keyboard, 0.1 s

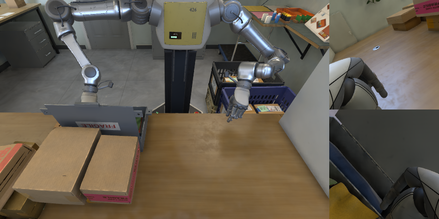R -347 603 538, -16 97 -15, 9 -14 -99, 8, tips 16 34 134, 17 67 135, 7 47 80, -11 43 72. L 302 589 563, -23 96 -12, 15 16 98, 16, tips 15 -28 134, 16 -73 136, 7 -47 80, -11 -43 72. Base. Camera 682, -1 69 72, 100 1 0

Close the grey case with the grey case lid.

R> r6 w1 i1 thumb 1 -1 0
